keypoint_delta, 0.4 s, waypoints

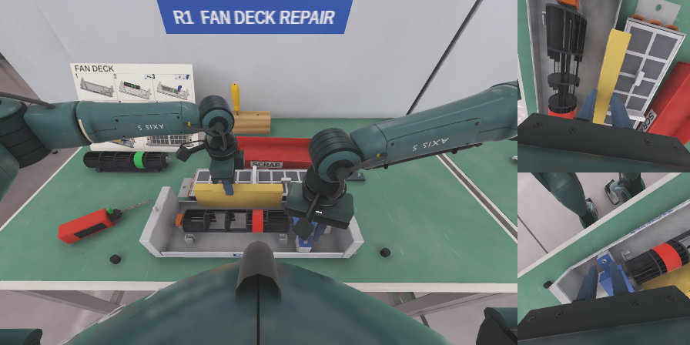R 108 393 190, 1 100 -8, -95 3 30, 23. L -77 405 328, 2 100 -1, 0 1 100, 25. Base. Head 0 47. Camera 495, 0 73 68, 100 0 0

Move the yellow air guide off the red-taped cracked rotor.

R500511500500500500500500500 L500502501500499478500500528 B500500500 E501500
